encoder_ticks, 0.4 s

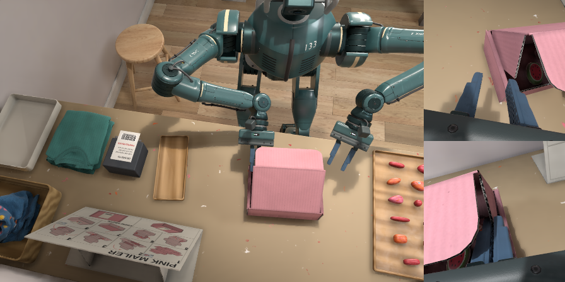R joints 111 31 -115 130 -150 86 115, 498 -95 116, 91 -2 -41, -3 -100 -4, 2. L joints 140 53 -134 131 -116 41 67, 474 156 142, 69 -30 -66, -41 -91 -1, 33. Torso joints 245. Base. Camera 892 -121 1114, -43 -11 -90, -10 99 -7
3314,2397,736,3530,339,3023,3356,2,3646,2652,521,3544,731,2517,2807,33,245,0,0,2048

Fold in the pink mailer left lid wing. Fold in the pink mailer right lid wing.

3312,2395,734,3529,334,3028,3359,0,3594,2655,630,3349,1228,2596,2172,85,246,0,0,2048
